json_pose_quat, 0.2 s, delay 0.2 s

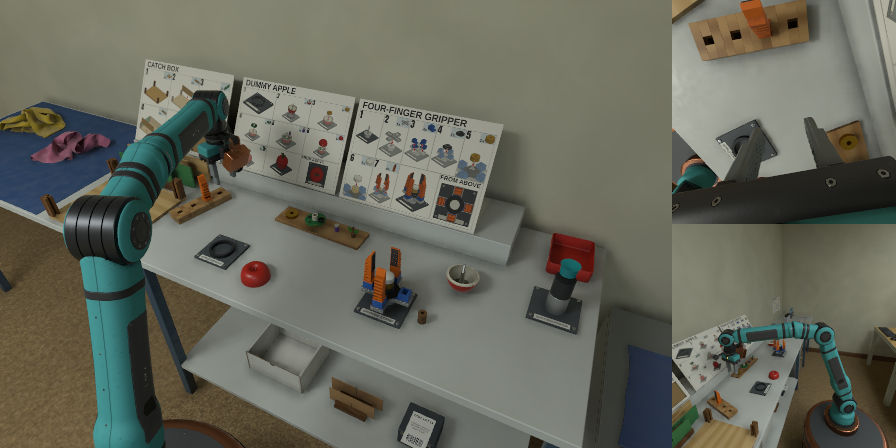R 34 775 161, 0 -1 -100, 56 83 -1, 48. Base. Camera 563 -353 891, -13 78 -61, 99 15 -3
{"arm": {"position": [0.034, 0.775, 0.161], "rotation": [0.003, 0.291, 0.957, -0.004], "gripper": 0.048}, "base": [0.000, 0.000, 0.000]}

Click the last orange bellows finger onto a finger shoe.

{"arm": {"position": [-0.061, 0.836, 0.153], "rotation": [0.002, 0.313, 0.950, -0.004]}}
